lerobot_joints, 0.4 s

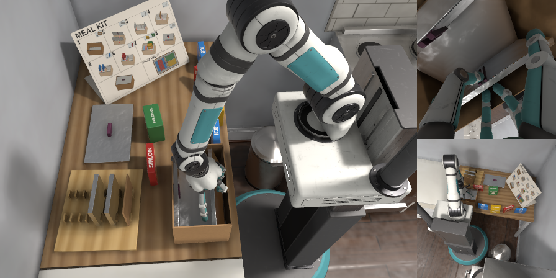R joints -13 35 131 -4 32 -164, 345 58 124, -30 -11 -95, -95 1 30, 27, tips 0 -22 146, 101 -33 138, 12 17 146, -13 17 146, -100 -33 139. Torso joints 892. Base. Camera 421 544 1112, -6 -56 -83, -100 6 3
{"j1.pos": -13.1, "j2.pos": 34.9, "j3.pos": 131.2, "j4.pos": -3.9, "j5.pos": 32.4, "j6.pos": -163.7, "grip.pos": 17, "thumb_x.pos": 0.0, "thumb_y.pos": -21.9, "thumb_z.pos": 146.5, "index_x.pos": 100.9, "index_y.pos": -32.6, "index_z.pos": 138.4, "middle_x.pos": 12.4, "middle_y.pos": 17.2, "middle_z.pos": 145.8, "ring_x.pos": -12.9, "ring_y.pos": 16.6, "ring_z.pos": 146.1, "little_x.pos": -99.9, "little_y.pos": -32.7, "little_z.pos": 139.2, "t1.pos": 891.7, "forward.pos": 0.0, "left.pos": 0.0, "turn_left.pos": 0.0}

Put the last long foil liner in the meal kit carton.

{"j1.pos": -12.2, "j2.pos": 37.0, "j3.pos": 126.2, "j4.pos": -1.0, "j5.pos": 43.7, "j6.pos": -167.7, "grip.pos": 18, "thumb_x.pos": 0.0, "thumb_y.pos": -22.0, "thumb_z.pos": 146.5, "index_x.pos": 112.3, "index_y.pos": -36.7, "index_z.pos": 129.7, "middle_x.pos": 13.3, "middle_y.pos": 18.0, "middle_z.pos": 146.8, "ring_x.pos": -12.8, "ring_y.pos": 17.7, "ring_z.pos": 147.1, "little_x.pos": -111.9, "little_y.pos": -36.3, "little_z.pos": 129.8, "t1.pos": 891.7, "forward.pos": -0.1, "left.pos": 0.1, "turn_left.pos": 0.0}
